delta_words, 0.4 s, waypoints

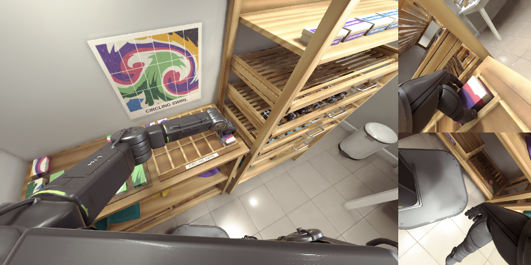R 216 976 -55, 32 80 -51, -43 60 68, 81, tips 13 -10 103, 18 89 104, 3 90 105, -11 90 102, -24 88 86. L 136 594 423, -6 99 12, -91 0 -42, 30, tips 12 -10 105, 13 -68 106, 5 -37 53, -9 -35 47, -18 -35 43. Base. Camera 1488, 0 80 60, 100 0 0

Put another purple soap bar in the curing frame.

R right 0 tipaway 0t500500500i500500500r500500500l500500500 L left 2 up 8 open 4t500502500i500498500m500500500r500500500l500500500 B500499500
